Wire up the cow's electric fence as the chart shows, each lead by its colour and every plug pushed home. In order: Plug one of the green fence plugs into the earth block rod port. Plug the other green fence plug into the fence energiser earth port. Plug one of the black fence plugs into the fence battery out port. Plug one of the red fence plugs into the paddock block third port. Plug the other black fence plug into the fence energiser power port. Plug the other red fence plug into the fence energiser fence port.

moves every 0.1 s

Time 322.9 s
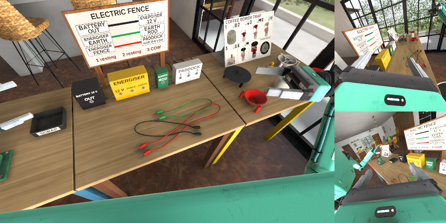C553 R562570331402507518520520596110e611636260 L384588328578508562555540426110e361620211

R501499499 L501499499
B500496503
L500499499 B502486510
B503472520
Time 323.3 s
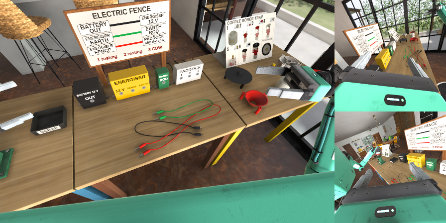C553 R562570331402508519520520596110e611636260 L385588329578507562555540426110e361620212

R505501500 B505459529
B507449535
B508443540
B508440543
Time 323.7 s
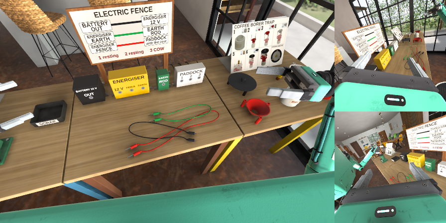C553 R562570331402507519520520596110e611636260 L385588329578508562555540426110e360620211

B508441543
B508445539
B506452534
B505463526
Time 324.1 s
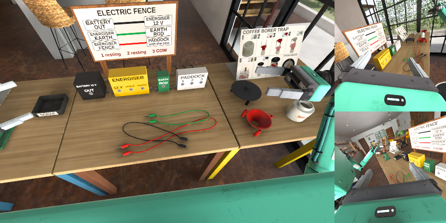C553 R561570331402507518519520596110e610636260 L384588328578508562555540426110e360620211

B503476517
B501489508
hold
hold
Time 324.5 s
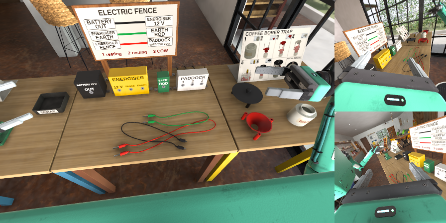C553 R561570331402507518519520596110e610636260 L384588328578508562555540426110e360620210

hold
hold
hold
hold
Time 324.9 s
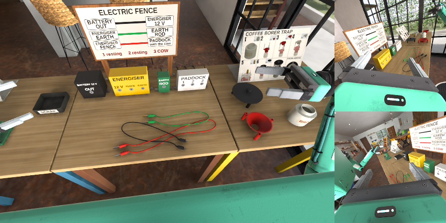C553 R562570331402507518520520596110e610636260 L384588328578508562555540426110e360620211

hold
hold
R493507503500500499489
R484515508500499497477
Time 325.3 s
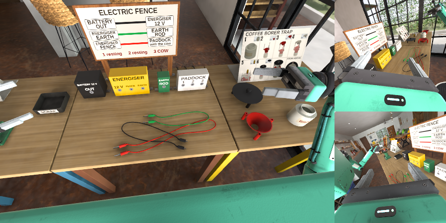C553 R560571331402508518520520596102e610637260 L384588328578508562555540426110e361620211

R475524513501497494500
R469531516502496491489
R466534517502496489500
R465535517502496488488
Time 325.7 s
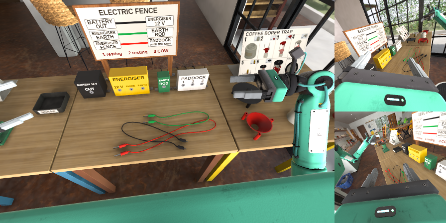C553 R548584338403519513516516597076e608637264 L384588328578508562555540426110e361620211

R465535518502495488500e492499519
R466535518502495488489e489499521
R466534518502496488500e489498522
R466534518502496488489e489498522
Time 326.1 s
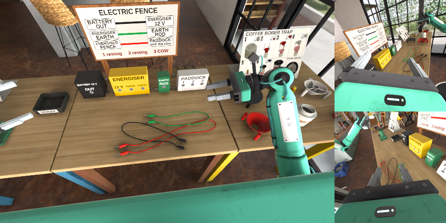C553 R530601347408538506511510599043e604637272 L384588328578508562555540426110e361620210

R466535518502495488500e487498524
R466535518502495488488e485497524
R466535518502496488500e483497524
R467534518502496488500e481497524
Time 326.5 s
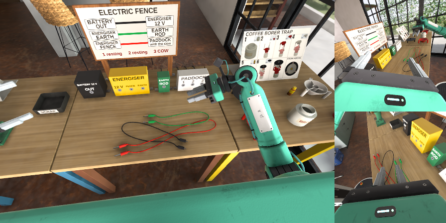C553 R517615354414552501505506600030e598636282 L384588328578508562555540426110e361620210

R467534518502496488500e478496525
R467534518502496488500e477495525
R467535517502495488500e476495524
R467535516503495488497e474495523
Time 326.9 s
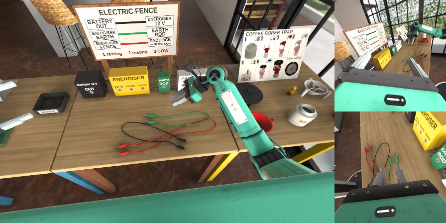C553 R501633363427568496498503600030e588634292 L384588328578508562555540426110e361620210

R468536515503496488500e473494521
R468537513502496488500e472494519
R469538510502496489500e471495517
R472536507502496490500e473496514
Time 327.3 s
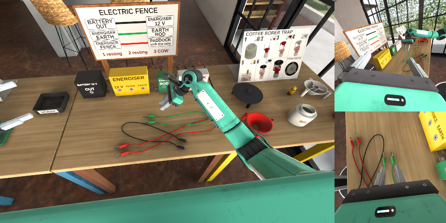C553 R487649368440580494491501600027e576631301 L384588328578508562555540426110e361620210

R478529504502497493500e479498508
R485521501
R493511499
hold
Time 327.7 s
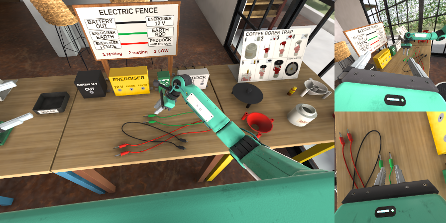C553 R481657369443582494489500599027e570631302 L385588328578508562555540426110e361620210

hold
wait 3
R502498499
R502498498
hold
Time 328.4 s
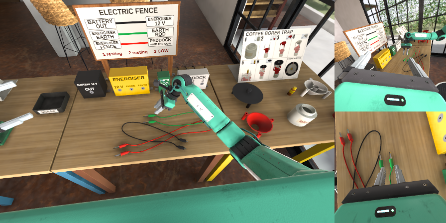C553 R481657369443582494489500599027e570631302 L384588328578508562555540426110e361620210

R501499499
hold
hold
R497509500500500500497
R492518501500500500496
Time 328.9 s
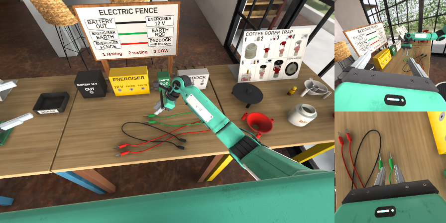C553 R480660369443582494489500599023e570632302 L384588328578508562555540426110e361620210

R487524501
R486525500
R489519499
R494512499
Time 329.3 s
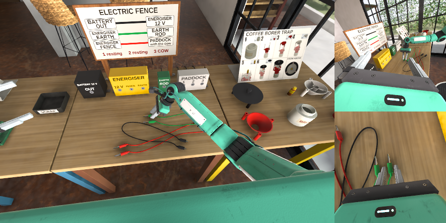C553 R475669369443582494489500599023e565633301 L384588328578508562555540426110e361620210

R498505499
R500500499500500500500
R500500499500500500477
hold
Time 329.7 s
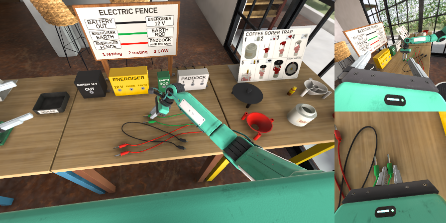C553 R474670369444582494489500599014e564633302 L384588328578508562555540426110e361620210

R500500499
hold
hold
hold
R501489500500501500500e497500501
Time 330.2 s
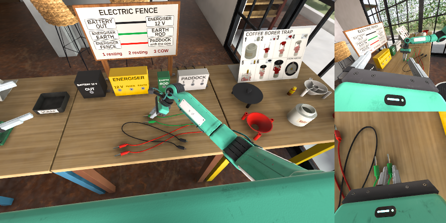C553 R474670369444582494490500599013e564633302 L384588328578508562555540426110e361620210

R502479502500503500500e499499502
R503477503500509500500e502500499
R505481504500515500500e503503495
R505484504500518500500
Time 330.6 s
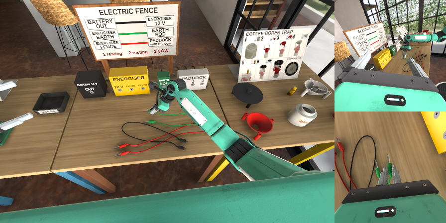C553 R475661371443582503506500600013e565633300 L384588328578508562555540426110e361620210

R505485505500519500500
R506485506500519500500
R508486505500519500500
R511487506501518500500
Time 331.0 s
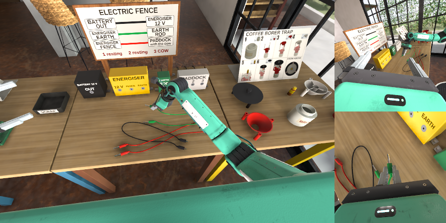C553 R478655373447582519534500594013e566635297 L384588328578508562555540426110e361620210

R512489506501518500500e497506492
R513492507500519500500e495506491
R514494507500519500500e496505492
R515496508500518500500
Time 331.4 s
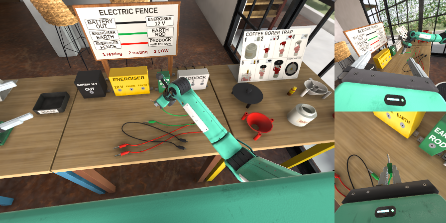C553 R483652377454582533558500581013e566638294 L384588328578508562555540426110e361620210

R516498508500518500500e504501498
R515500510500519500500e512496505
R514501512501519500500e516491511
R513502512501518500500e514489514
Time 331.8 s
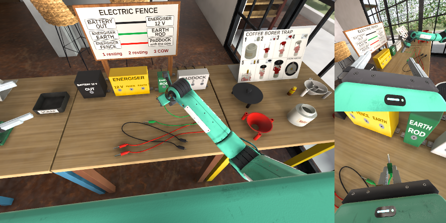C553 R488652381464582543577500564013e570637295 L384588328578508562555540426110e361620210

R511502513500518500500e511488515
R508503513500518500500e507487517
R507504514500518500500e505486518
R506504514500519500500e502485518
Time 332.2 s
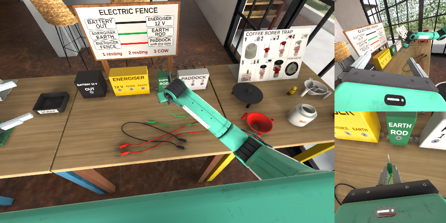C553 R492654387477582552591500541013e574631301 L384588328578508562555540426110e361620210

R506504514500519500500e499484519
R505504513500518500500e499481522
R503505514500517500500e498478524
R502506517500512500500e496479522
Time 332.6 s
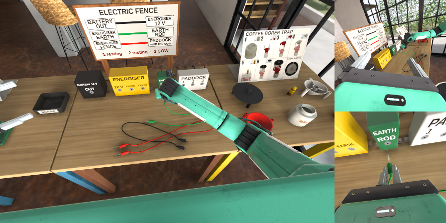C553 R494657395493582556599499513013e574623310 L384588328578508562555540426110e361620210

R500507518e496483517
R500504511500501501500e497490510
Re499496503
hold
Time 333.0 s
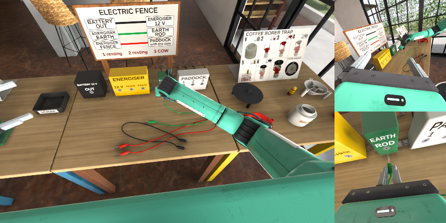C553 R494659399494583556599500510013e573619315 L384588328578508562555540426110e361620210

hold
R500500503e498496504
R499500508e497492508
R499499509500499500500e497490509
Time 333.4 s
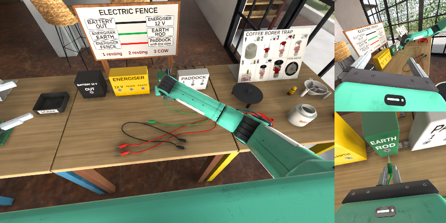C553 R493659401494583556599500510013e573617317 L384588328578508562555540426110e361620210

R499499508e498490508
R500499508501499500500e498490508
R500499508e497490508
R500498509e496490509
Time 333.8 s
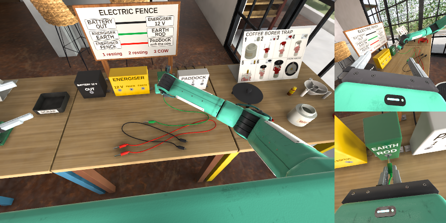C553 R493660405494582556599500512013e572613320 L384588328578508562555540426110e361620210

R499498509e496490508
R499498508e496490508
R499498507e496490507
R499498507e497490507
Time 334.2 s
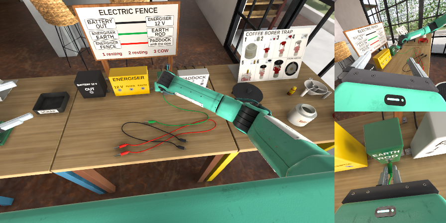C553 R492660408494583556599499511013e571609323 L384588328578508562555540426110e361620210

R500498507e497492506
R500498508e496495504
R499498509
R499498509
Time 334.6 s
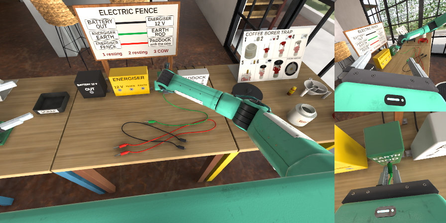C553 R492660411494583556599499511013e570606325 L384588328578508562555540426110e361620211

R499498509
R499498510
R499498509
hold
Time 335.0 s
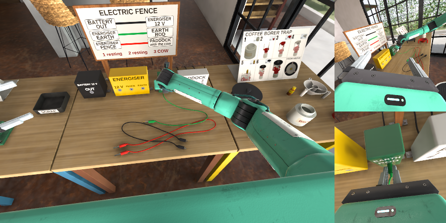C553 R492660412494583555599499511013e568606327 L384588329578508562555540426110e361620211

hold
R500498505
R500498501502500501515
R500498500
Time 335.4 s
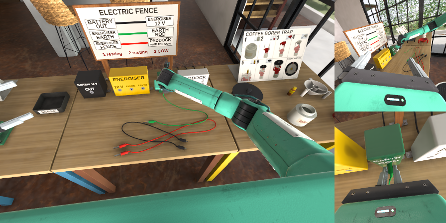C553 R492659412494583556599499511027e569606325 L384588328578508562555540426110e361620210

hold
hold
R502497497
R502490492
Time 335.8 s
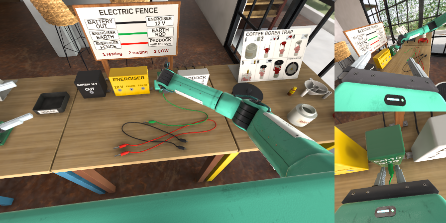C553 R492659411494582557599500511028e570606325 L385588328578508562555540426110e361620210

R502482487500499500500
R501479484500492500500
R501482483500486500500
R500485482500483501500
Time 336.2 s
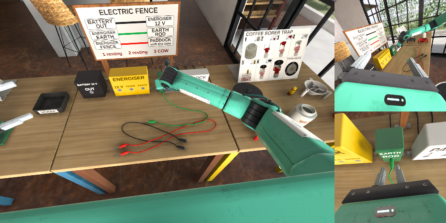C553 R492651404486582555597500525028e577604325 L384588328578508562555540426110e361620210

R499488482500482501500
R498491482500482500500
R498493481500482500500
R498495480500481500500
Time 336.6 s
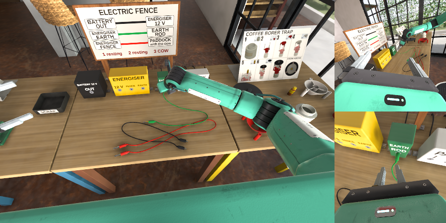C553 R491648396471582549586500550028e586603323 L384588328578508562555540426110e361620210

R498497479500481500500
R498499479500482501500
R498501479500482501500
R498502479500482500500
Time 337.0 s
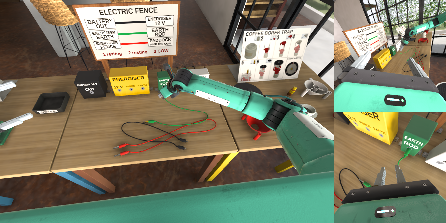C553 R490648387458582540569500572028e593601321 L384588328578508562555540426110e361620210

R498503479500482500500
R498503479500482500500e510494499
R498503478500482501500e509494499
R498503479500482501500
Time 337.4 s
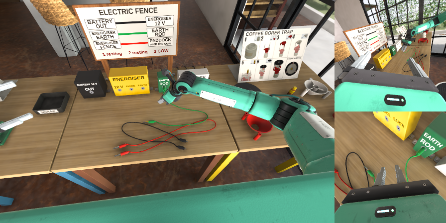C553 R488650378449582527547500588028e598599320 L384588328578508562555540426110e361620210

R498505478500482500500
R497504478500482500500
R497505478500482500500
R498506479500482500500
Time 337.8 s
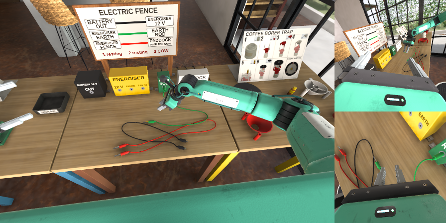C553 R487652369443581513522500598028e600598320 L384588328578508562555540426110e361620210

R498506479500481500500
R497507480500482500500
R495508482500483500500
R494510486500487500500
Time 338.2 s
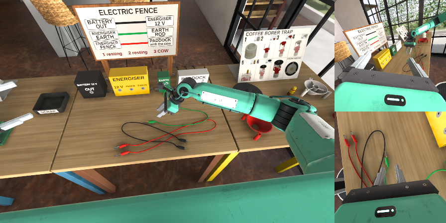C553 R485655361442581498496500600028e599599320 L384588328578508562555540426110e361620210

R493511490500492500500
R496507494500496500500
hold
hold
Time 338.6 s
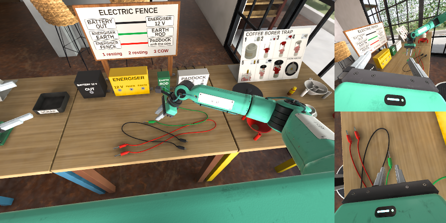C553 R483658359442581495491500600028e597601320 L384588328578508562555540426110e361620210

R496508499500500500497
R490517498
R485523497500500501500
R485523498
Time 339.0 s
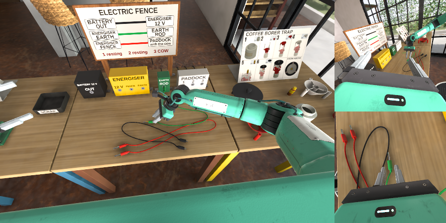C553 R478666359442581494490500600025e592604320 L384588328578508562555540426110e361620210

R488518498
R493510498
R498505498500501500497
R500501499
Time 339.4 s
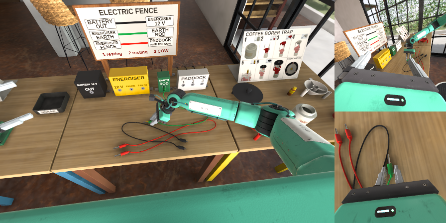C553 R475670359442581495491500600022e588607320 L384588328578508562555540426110e361620210

hold
R501500500500500500478
hold
R501500500
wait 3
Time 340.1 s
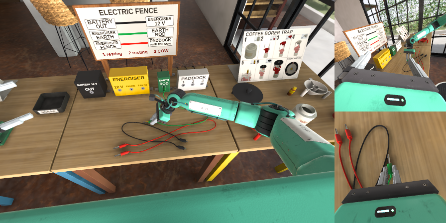C553 R475670359442581495491500600014e588607320 L384588328578508562555540426110e361620210

R500489501
R499479503500502500500
R498475505500509500500
R498479505500515500500
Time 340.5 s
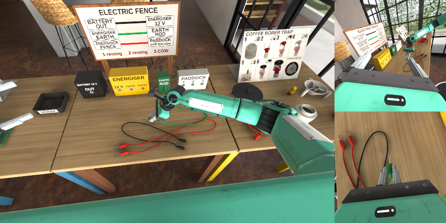C553 R475664360442581498497501600014e589605321 L384588328578508562555540426110e361620210

R498481506501518501500
R497483507501518501500
R496484509500518500500
R495485510500518500500
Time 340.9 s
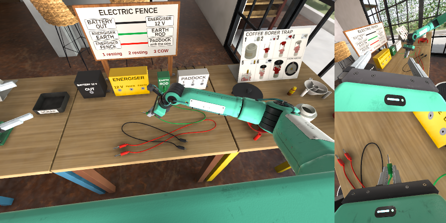C553 R473657363443581512520500598014e590604321 L384588328578508562555540426110e361620210

R494487511500519500500
R493490511500519500500e488502503
R492492512500518501500
R492494514500518501500
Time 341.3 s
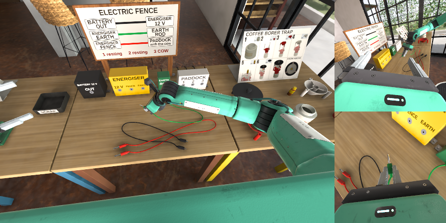C553 R470653368448581527546500589014e585605322 L384588328578508562555540426110e361620210

R492498514500519500500
R492499514500519500500
R493500515501518500500
R494501515501518500500
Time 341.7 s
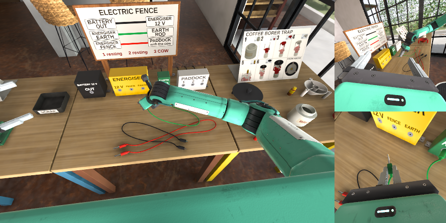C553 R466652376459581542571500570014e576608322 L384588328578508562555540426110e361620210

R495502515500518500500
R496503515500518500500
R497503515500519500500
R498504515500519500500
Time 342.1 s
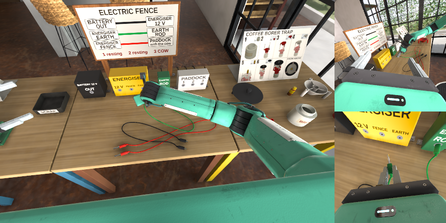C553 R464654382470581550586500551014e566611322 L385588328578508562555540426110e361620210

R499504515500518500500e477495505
R499504515501518500500e478488509
R500504516501518500500e477486510
R499505515500516500500e477486508
